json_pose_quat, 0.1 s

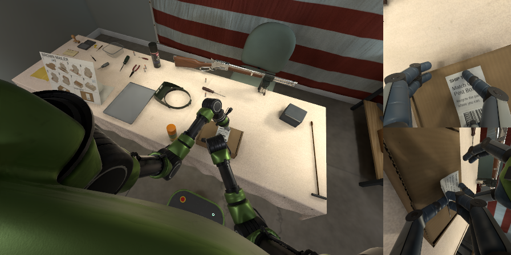R 501 26 845, 79 -6 -61, 61 -4 79, 0, tips 0 -5 144, 12 5 145, -12 7 146. L 606 55 839, 39 -1 -92, -37 -91 -15, 58, tips 0 38 145, 12 -38 146, -12 -37 146. Base. Head 24 60. Camera 93 26 1627, 46 20 -87, 41 -91 0
{"right": {"position": [0.501, 0.026, 0.845], "rotation": [0.323, 0.657, 0.613, 0.298], "gripper": 0.000, "thumb": [0.000, -0.005, 0.144], "index": [0.012, 0.005, 0.145], "middle": [-0.012, 0.007, 0.146]}, "left": {"position": [0.606, 0.055, 0.839], "rotation": [0.037, -0.958, 0.203, -0.198], "gripper": 0.058, "thumb": [0.000, 0.038, 0.145], "index": [0.012, -0.038, 0.146], "middle": [-0.012, -0.037, 0.146]}, "base": [0.000, 0.000, 0.000], "head": [0.420, 1.048]}

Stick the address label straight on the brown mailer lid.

{"right": {"position": [0.503, 0.027, 0.843], "rotation": [0.321, 0.657, 0.612, 0.300], "thumb": [0.000, 0.017, 0.131], "index": [0.012, -0.013, 0.136], "middle": [-0.012, -0.015, 0.135]}, "left": {"position": [0.590, 0.056, 0.830], "rotation": [0.056, -0.956, 0.216, -0.189], "gripper": 0.063, "thumb": [0.000, 0.042, 0.146], "index": [0.012, -0.037, 0.146]}, "head": [0.417, 1.048]}
